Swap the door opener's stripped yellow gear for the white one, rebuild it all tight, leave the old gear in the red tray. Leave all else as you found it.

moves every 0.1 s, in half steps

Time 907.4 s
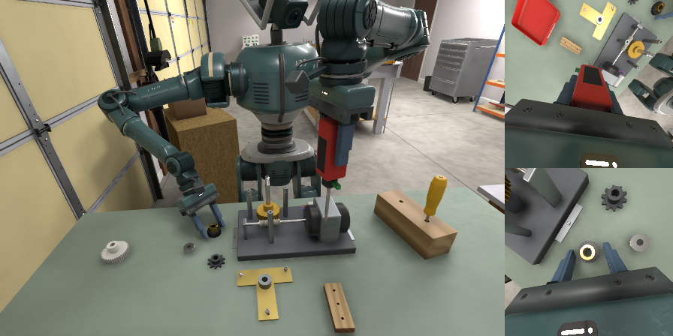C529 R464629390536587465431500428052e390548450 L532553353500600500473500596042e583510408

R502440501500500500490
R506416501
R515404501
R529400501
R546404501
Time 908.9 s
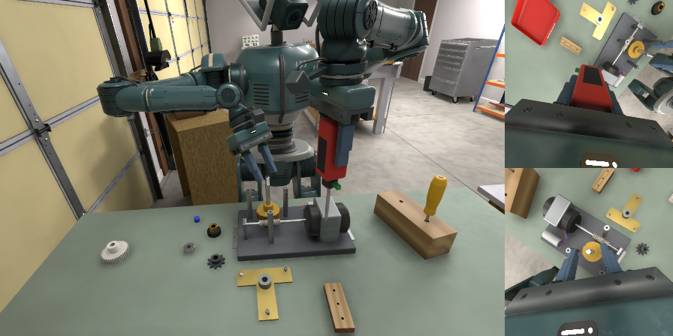C529 R504586390535587465430499428042e410536420 L532553354500600500473500596042e583510408

R500576500
R500576500
R500572500
R500562500500500500494
R499548502
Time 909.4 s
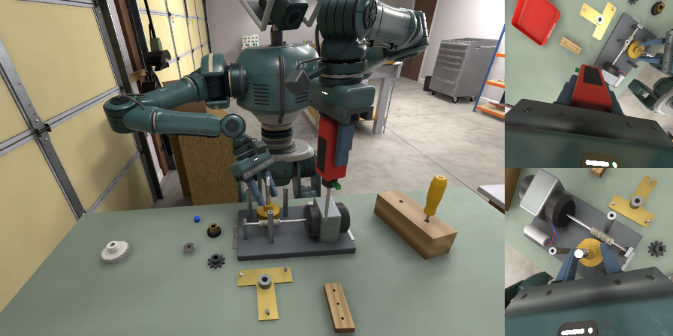C529 R504605390536587465431500428039e411547420 L532553354500600500473500596042e583510408

R499532502e499512502
R500516500
R500506500
hold
R500498500500500500464
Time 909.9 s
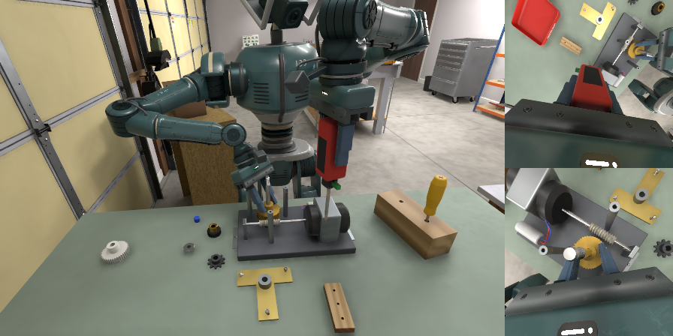C529 R504610390536587465431500428036e411549420 L532553353500600500473500596042e583510408

hold
hold
R500500500
hold
hold
R500480500
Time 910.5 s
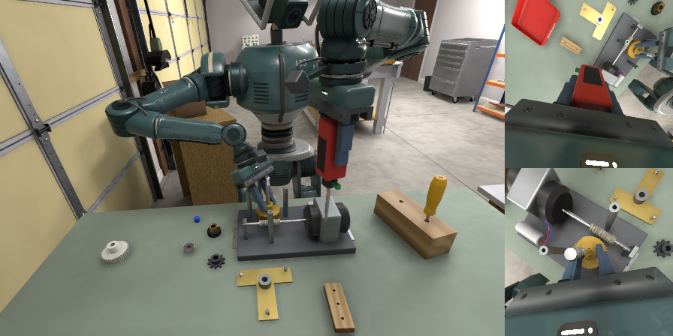C529 R504610390536587465431500428027e411549420 L532553354500600500473500596042e583510408

R500458500
R499438502
R499428502
R500422500e496456500
R498422499e496452503 Le500500500
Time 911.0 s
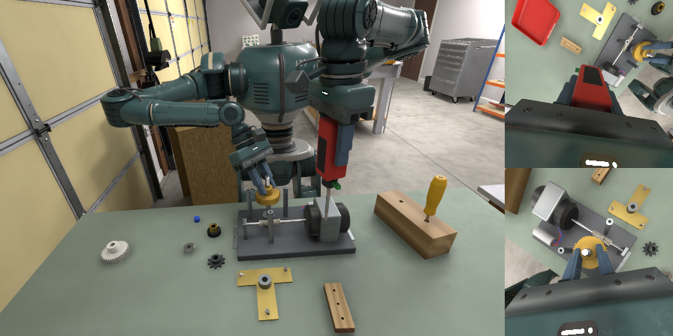C529 R504594390536587465431500428027e410541420 L532553353500600500473500596042e583510408

R497424501e498454504
R499424502 Le497498501
R499426502
R499430497
R500454482
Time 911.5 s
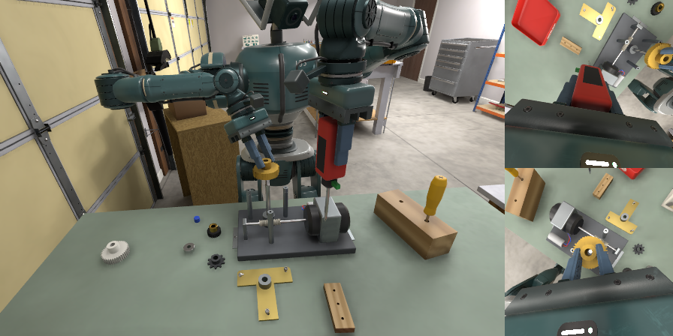C529 R504575390536587465430500428027e410530421 L532553354500600500473500596042e583509408

R501476462500502500500
R502504438500504500500
R503524416500506500500
R501538406500508500500
R500542403498510499500
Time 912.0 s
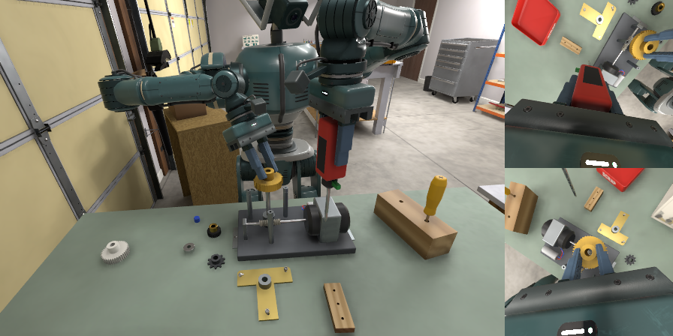C529 R504576373534587464428500431027e414532416 L532553354500600500473500596042e583509408

R502546404498510499500
R501548406498510499500e533520474
R501550406498512499500
R501550406498512499500
R503552407500512500500
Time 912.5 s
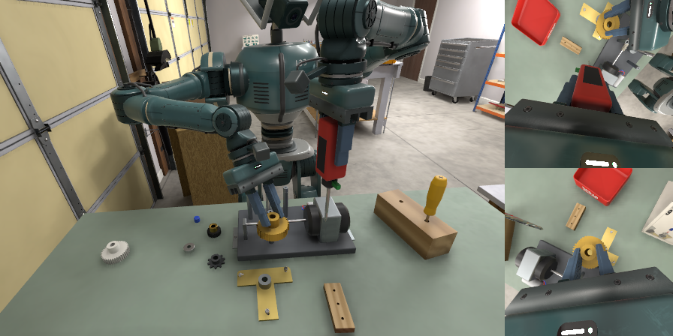C529 R505587351531587461422500437027e424539410 L532553354500600500473500596042e583509408

R503552407500510500500
R502552409498510499500
R500554408498510499500
R501552411498510499500
R501548415500508500500
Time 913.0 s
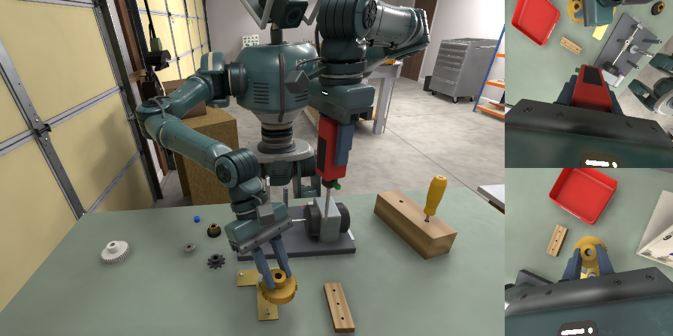C529 R505602324528587459416501445027e440547403 L532553354500600500473500596042e583509408

R502540431499506502500
R501528454497504501500
R501512476
hold
hold
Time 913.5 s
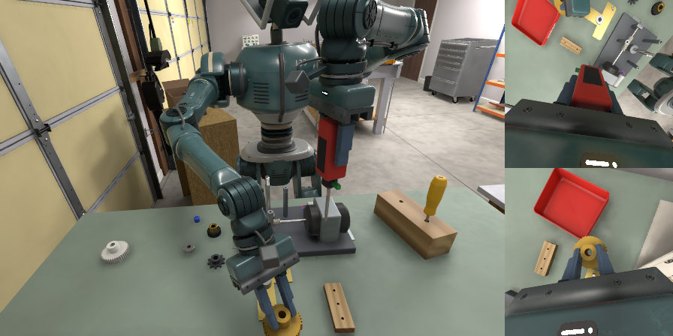C529 R505608313526587457415500448027e453551401 L532553354500600500473500596042e583509408

hold
R500500500
B501501500
B506505500
B515513500
B524521499
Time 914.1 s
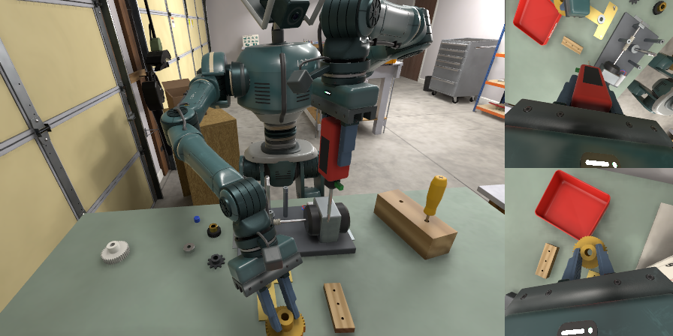C529 R507608311526586457415500448027e455551398 L534553352500600500473500596042e585509405

B531527499
B534529499
B532527499
B525521499
B516513500
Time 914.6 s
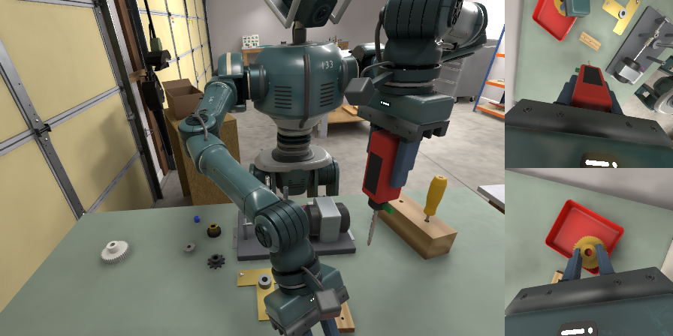C529 R521609295526587457415500448027e469551383 L548553335500600500473500596042e599509390

hold
hold
hold
hold
hold
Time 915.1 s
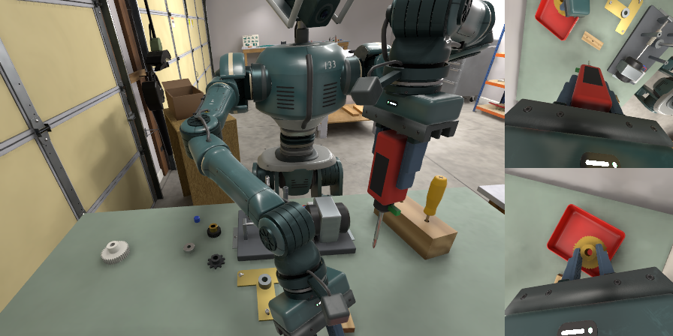C529 R522608294526586457415500448027e470551382 L549553334500600500473500596042e600509388

hold
hold
R500516504
R501536507
R500554504
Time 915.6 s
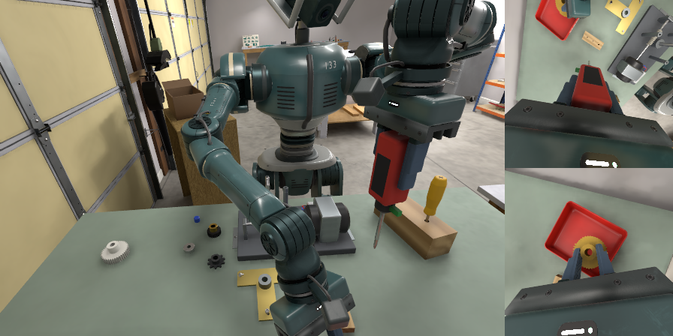C529 R522612294526587457415500448027e470553382 L549553334500600500473500596042e600509388

R499560502
R499552502
R500536500
R500518500
hold
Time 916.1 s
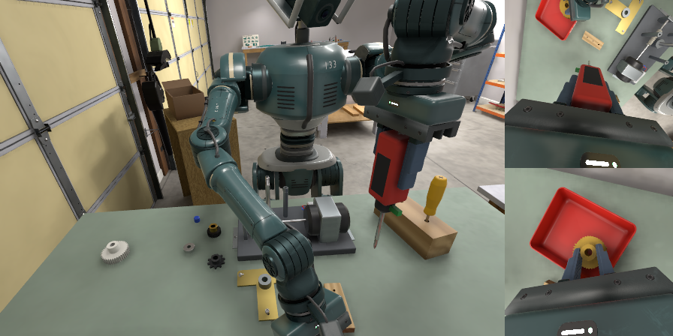C529 R522622294526586456415499448027e473558383 L549553334500600500473500596042e600509388

hold
R499506502
R499500502503500499515
hold
hold
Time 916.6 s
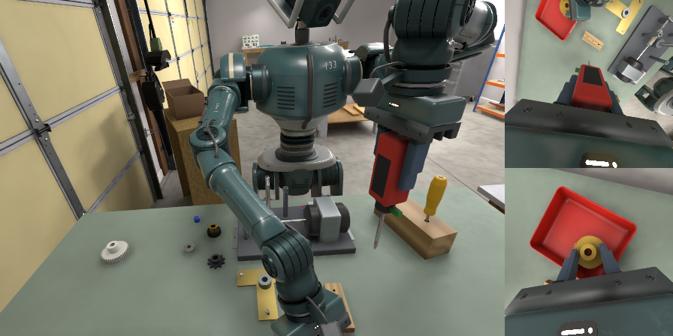C529 R522622294526586457415500448039e473558383 L549553334500600500473500596042e600509388

hold
R501494503
R499478502
R495460502
R478454511500498500500
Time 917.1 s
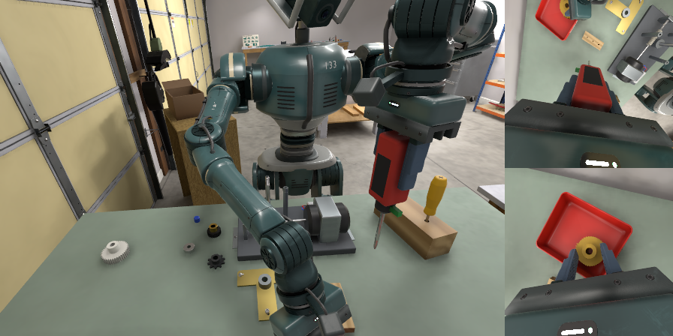C529 R522617295526586457415500448042e471556382 L549553334500600500473500596042e600509388

R456460525499494502500
R430474540499492502500
R411482551500490500500
R401488557501488498500
R398492558500484500500
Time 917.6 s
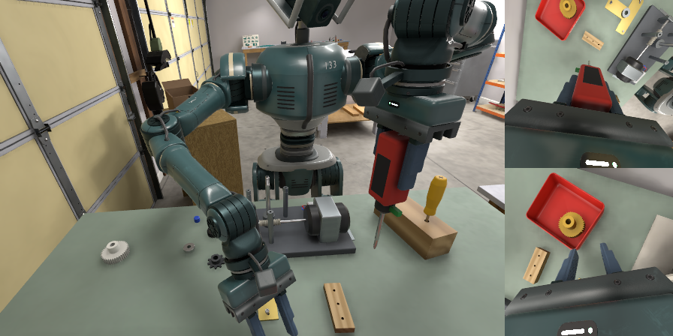C529 R503611305529586459419499442042e446552389 L549553334500600500473500596042e600509388

R397496560500484500500
R400498559500484500500
R400500559500482500500
R397502560500482500500
R398502558500482500500
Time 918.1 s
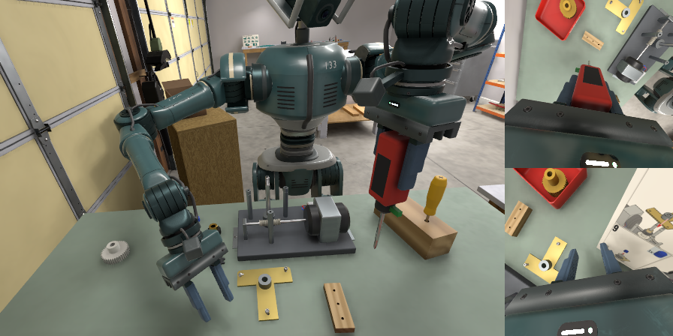C529 R474611322535586463429499429042e423551406 L549553334500600500473500596042e600509388

R400502559502482501500
R400502559502484501500
R401504557500484500500
R399504556500484500500
R398506558502484501500
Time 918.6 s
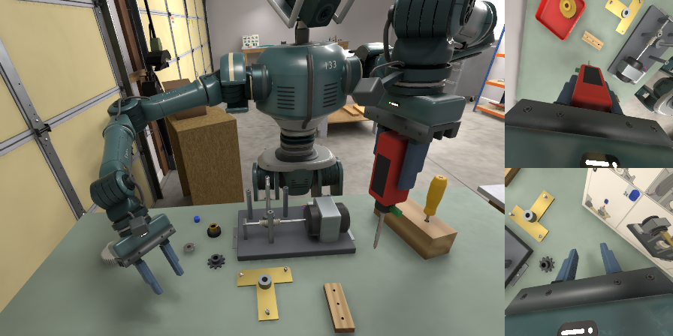C529 R448612337540586470441499420042e411549425 L549553334500600500473500596042e600509388

R399504556500484500500
R400504559500486500500
R401504557500486500500
R405506555500488500500
R425504545500492500500
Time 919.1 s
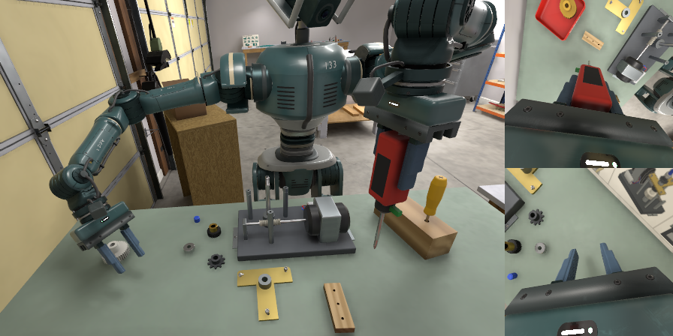C529 R422613352544586474450499413042e406546438 L549553334500600500473500596042e600509388

R448502532502494501500
R472500515
R490502506
hold
hold
B499499500
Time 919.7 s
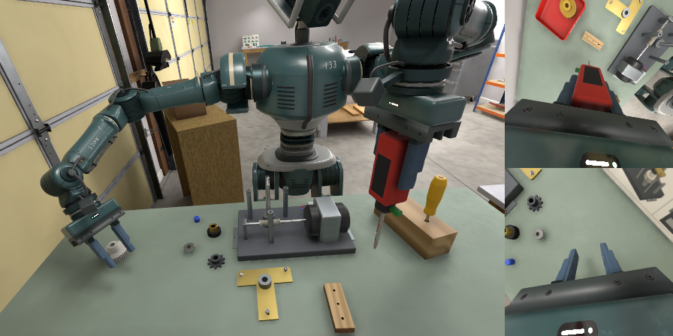C529 R417613355544587476452500412042e405546440 L549553334500600500473500596042e600509388

B495495500
B486487500
B477479500
B470473500
B468471500
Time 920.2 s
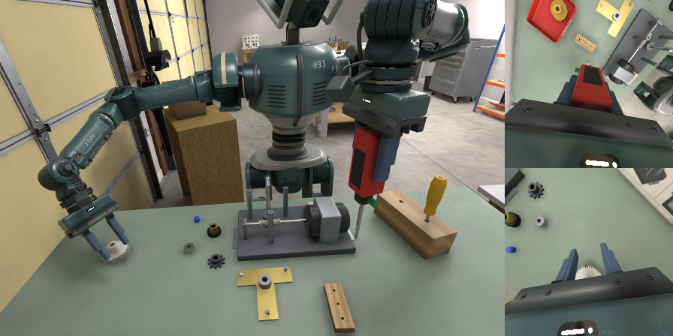C529 R409613364544587476452500412042e397546448 L541553342500600500473500596042e592509397

B470472500
R501500498 B475477500
B483485500
B493493500
hold
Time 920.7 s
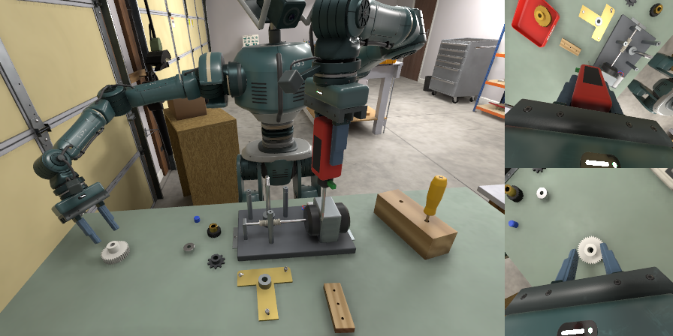C529 R398613375544586476452500412042e386546459 L530553354500600500473500596042e581509408

hold
hold
hold
hold
hold
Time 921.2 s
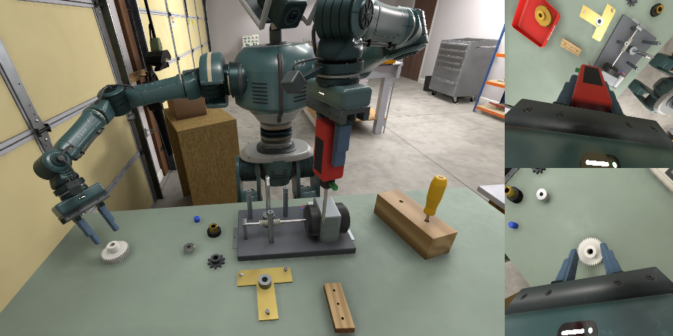C529 R399613374544587476452500412042e387546459 L530553353500600500473500596042e582509407

hold
R503502499
R504506497
hold
hold
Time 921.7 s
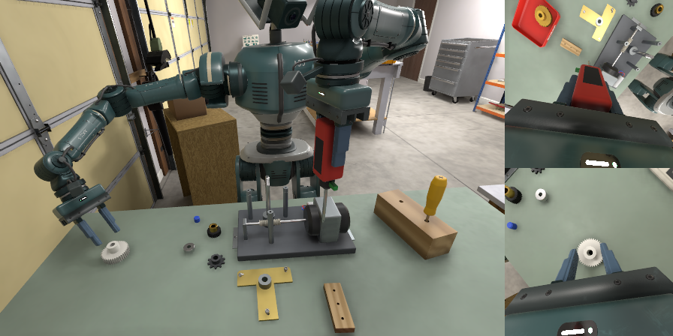C529 R399614374544587476452500412042e387546458 L530553353500600500473500596042e582509407

hold
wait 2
R501522503
R500542504
R500550504
R499540502
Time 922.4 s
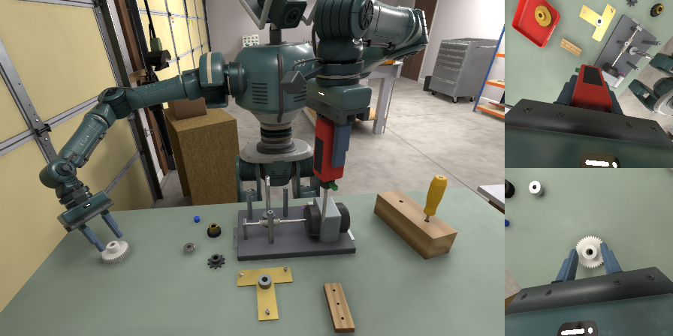C529 R399621374544587476452500412042e387548457 L530553353500600500473500596042e582509407

R500524500
hold
hold
R500500500500500500460
R500500500500500500460
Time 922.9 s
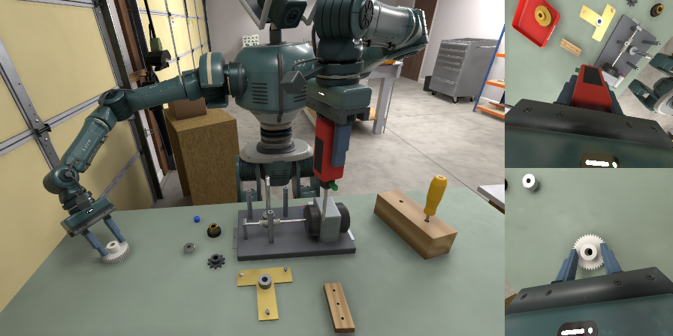C529 R399624374544587476452500412042e387549456 L530553353500600500473500596042e582509407

R500500500500500500462
hold
hold
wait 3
R500490500
R502476501
